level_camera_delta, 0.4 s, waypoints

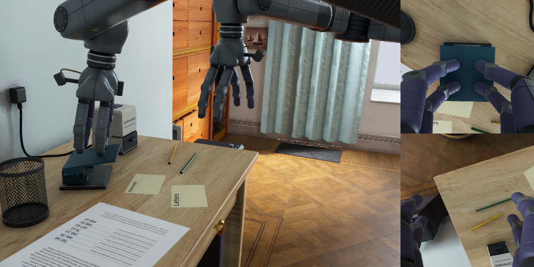R 78 220 958, 0 100 0, -58 0 -82, 151, tips 22 -87 176, 22 87 176, -22 87 176, -22 -87 176. L -240 279 805, -16 99 -2, -10 0 99, 27, tips 22 23 176, 22 -23 176, -22 -22 175, -22 22 175. Camera 363, 1 29 96, 100 -2 0

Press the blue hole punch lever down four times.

R500501500 L505532500500500500501t500501500i500500500m500499500r500501500
